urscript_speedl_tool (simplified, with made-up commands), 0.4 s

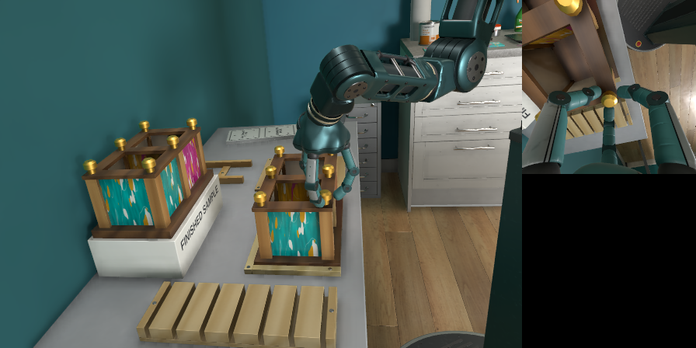R 78 369 715, 0 100 0, 50 0 -86, 29, tips 0 -23 152, 20 12 151, -20 12 152. Base. Camera 525, -4 40 91, 99 11 0

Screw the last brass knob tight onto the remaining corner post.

speedl(in_tool([0.000, 0.003, 0.000, -0.02, -0.01, -1.06]), a=5)
rq_move(200)
set_thumb([0.000, 0.000, 0.000])
set_index([0.002, -0.001, 0.003])
set_middle([0.000, 0.000, 0.000])
set_base([0.000, 0.000, 0.000])
